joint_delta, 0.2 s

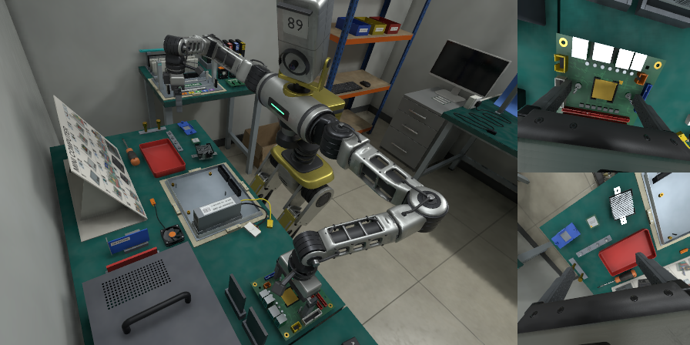R joints 113 78 -94 120 -76 104 -121, 340 -330 220, 0 0 -100, 26 97 0, 110. L joints 84 93 -98 112 85 -76 19, 323 448 42, 0 0 -100, 0 -100 0, 110. Torso joints 369. Base. Camera 677 675 777, -47 -60 -64, -84 52 13

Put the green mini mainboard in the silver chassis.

L500500501500500499500496 B500500500
